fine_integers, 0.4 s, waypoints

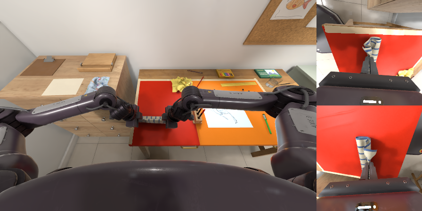R 400 -41 841, 26 25 -93, -96 0 -26, 2. L 406 107 840, 25 -24 -94, 97 1 26, 2. Base. Head 0 56. Camera 126 1 1409, 56 0 -83, 0 -100 0
39968,-4091,84086,-20016,19256,-171,205,40602,10666,83973,19924,19448,131,207,0,0,0,-3,9769

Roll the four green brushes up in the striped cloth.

42018,-4314,84375,-20029,19363,226,297,42644,10503,84327,19933,19536,-224,299,-2,-5,0,-26,9766
